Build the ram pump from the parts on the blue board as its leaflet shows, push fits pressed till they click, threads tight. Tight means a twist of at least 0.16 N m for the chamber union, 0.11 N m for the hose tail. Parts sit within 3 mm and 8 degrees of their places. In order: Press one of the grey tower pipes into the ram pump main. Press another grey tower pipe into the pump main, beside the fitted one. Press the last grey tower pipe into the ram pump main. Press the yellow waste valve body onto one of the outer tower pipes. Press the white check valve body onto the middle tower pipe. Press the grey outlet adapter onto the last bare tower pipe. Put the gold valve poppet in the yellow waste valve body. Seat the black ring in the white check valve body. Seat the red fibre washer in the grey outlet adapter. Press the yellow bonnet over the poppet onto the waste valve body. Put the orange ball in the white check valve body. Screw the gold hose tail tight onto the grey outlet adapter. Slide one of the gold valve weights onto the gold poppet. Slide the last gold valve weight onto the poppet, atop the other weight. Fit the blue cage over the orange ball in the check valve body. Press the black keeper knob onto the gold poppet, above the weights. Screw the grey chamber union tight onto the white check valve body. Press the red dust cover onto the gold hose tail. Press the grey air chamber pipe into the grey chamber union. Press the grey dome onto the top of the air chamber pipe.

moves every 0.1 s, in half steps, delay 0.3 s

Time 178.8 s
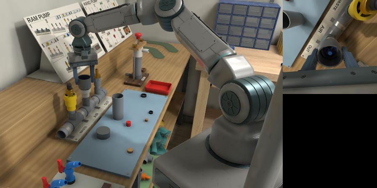C528 R443621495500600500408500461055e526541471

hold
R502500502500532500500
R502500502500564500500
R502500502500594500500
R502500502500610500500e492486488
R502500500500620500500
R504500503500620500500
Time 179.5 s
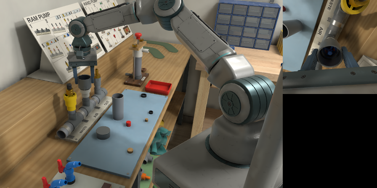C528 R443621495500600499400500497055e524539469

R504500503500620500500
R504500503500622500500
R504500501500622500500
R504500501500620500500e487486481
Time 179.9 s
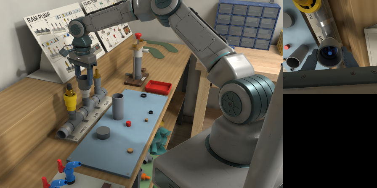C528 R443621495500600499430500571055e522535466

R504500501500620500500
R504500501500622500500
R504500501500622500500
R504500501500620498500
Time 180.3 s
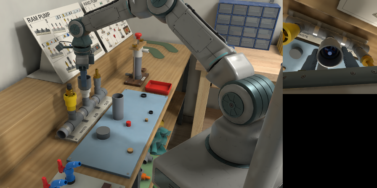C528 R443621495500600499506501600055e519532462

R504500501500620498500e485490481
R504500501500620500500
R504500501500622500500
R504500501500622498500
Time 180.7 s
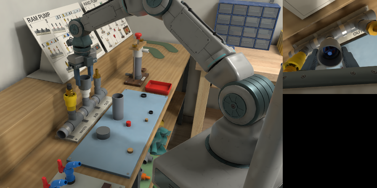C528 R443622495500600499578500563055e516530457

R502500500500622498500
R502500500500620498500
R502500500500620498500
R502500500500618498500
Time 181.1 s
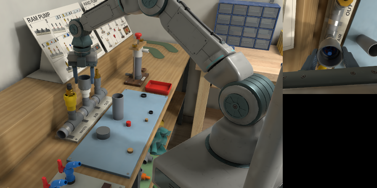C528 R443622495500600499599500484055e512528452

R502500500500604500500
R502500500500584500500e490500488
R502500500500550498500
hold
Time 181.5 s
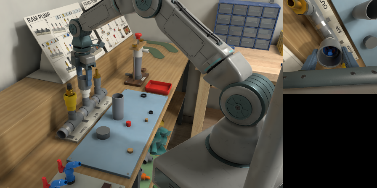C528 R443622495500600500557500418055e508527447

R502500500500504500500
hold
hold
R502500500500498500513
